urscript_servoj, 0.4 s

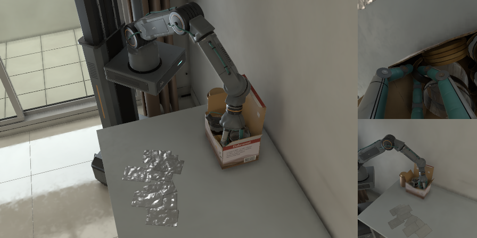R joints 21 52 77 -39 50 -97, 636 -299 94, 7 -35 -94, 16 93 -33, 9, tips 0 -19 146, 7 5 146, -8 5 146. Torso joints 469. Camera 1055 -1321 1323, -38 61 -70, 87 48 -5
servoj([0.3622, 0.9033, 1.3466, -0.6880, 0.8740, -1.6975])
rq_move(240)
set_thumb([0.000, -0.019, 0.146])
set_index([0.007, 0.005, 0.146])
set_middle([-0.008, 0.005, 0.146])
set_torso([0.469])

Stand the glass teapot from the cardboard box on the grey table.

servoj([0.3685, 0.8946, 1.3399, -0.6645, 0.8857, -1.7385])
rq_move(244)
set_thumb([0.000, -0.002, 0.138])
set_index([-0.014, -0.008, 0.130])
set_middle([0.014, -0.009, 0.130])
